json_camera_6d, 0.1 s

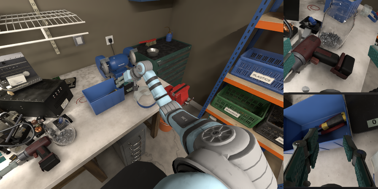R -124 -70 726, -59 25 77, 78 -5 62, 43. L -519 253 454, 38 -39 84, 91 -2 -42, 120. Camera 629, 0 -73 -69
{"right": {"position": [-0.124, -0.070, 0.726], "rotation": [-0.195, -0.967, 0.166, 0.781, -0.050, 0.622], "gripper": 0.043}, "left": {"position": [-0.519, 0.253, 0.454], "rotation": [-0.180, -0.920, -0.349, 0.906, -0.016, -0.424], "gripper": 0.120}}

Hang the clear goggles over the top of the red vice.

{"right": {"position": [-0.081, -0.047, 0.722], "rotation": [-0.401, -0.913, 0.077, 0.698, -0.250, 0.671], "gripper": 0.039}, "left": {"position": [-0.519, 0.253, 0.454], "rotation": [-0.181, -0.920, -0.349, 0.906, -0.018, -0.422], "gripper": 0.120}}
